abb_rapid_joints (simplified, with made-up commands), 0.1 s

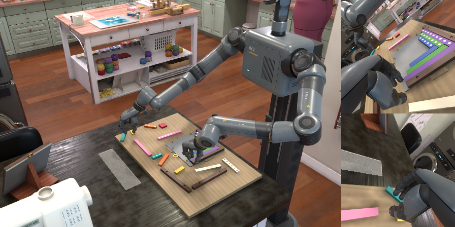R joints 32 32 -33 75 12 -69 62, 685 -291 69, -2 0 -100, 88 -48 -2, 24, tips 17 27 124, 25 67 125, 6 67 125, -13 40 66. L joints 44 52 -61 103 85 -48 -36, 522 64 74, 1 -4 -100, -13 99 -4, 24, tips 16 -26 124, 25 -67 125, 6 -67 124, -13 -40 66. Torso joints 844. Base. Camera 1130 1016 997, -40 -76 -52, -88 48 -2
T_ROB_R: MoveAbsJ [31.9,32.2,-33.0,75.3,12.1,-69.3,62.1], v10, fine, tool0;
T_ROB_R: g_MoveTo 23.6;
T_ROB_R: Set_thumb [17.0,26.8,123.6];
T_ROB_R: Set_index [25.3,66.8,125.1];
T_ROB_R: Set_middle [5.6,67.1,124.7];
T_ROB_R: Set_ring [-13.1,39.9,66.3];
T_ROB_L: MoveAbsJ [43.9,51.6,-60.7,102.9,85.4,-48.4,-35.8], v10, fine, tool0;
T_ROB_L: g_MoveTo 24.2;
T_ROB_L: Set_thumb [16.3,-26.4,123.6];
T_ROB_L: Set_index [25.3,-67.2,125.2];
T_ROB_L: Set_middle [5.6,-66.9,124.4];
T_ROB_L: Set_ring [-13.1,-39.9,66.4];
Set_torso [844.1];
Set_base [0.0,0.0,0.0];

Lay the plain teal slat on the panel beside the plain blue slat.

T_ROB_R: MoveAbsJ [35.6,30.4,-34.0,66.0,9.9,-64.8,65.4], v400, fine, tool0;
T_ROB_R: g_MoveTo 23.5;
T_ROB_R: Set_thumb [16.2,26.9,123.6];
T_ROB_R: Set_index [24.9,66.4,125.0];
T_ROB_R: Set_middle [5.6,66.5,124.6];
T_ROB_R: Set_ring [-13.3,40.0,66.1];
T_ROB_L: MoveAbsJ [43.9,51.7,-60.7,103.1,85.4,-48.4,-35.8], v10, fine, tool0;
T_ROB_L: Set_thumb [16.4,-26.2,123.6];
T_ROB_L: Set_index [25.3,-67.0,125.2];
T_ROB_L: Set_middle [5.6,-66.8,124.3];
T_ROB_L: Set_ring [-13.3,-39.9,66.0];
